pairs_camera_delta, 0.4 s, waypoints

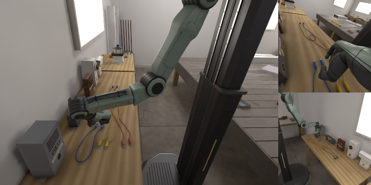R -235 172 835, -27 69 67, 73 -31 61, 17, tips 22 31 128, 23 82 131, 8 52 90, -14 49 80. Base. Camera 627, 4 -87 -49

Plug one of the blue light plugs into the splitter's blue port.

position x=+3 y=+13 z=+1 rotation rx=-0.2 ry=+4.3 rz=+2.6 grip=-1 thumb thumb_x=+1 thumb_y=+0 thumb_z=+0 index index_x=+0 index_y=+0 index_z=+0 middle middle_x=+0 middle_y=+0 middle_z=+0 ring ring_x=+0 ring_y=+0 ring_z=+0 | base forward=+0 left=+0 turn_left=+0.0
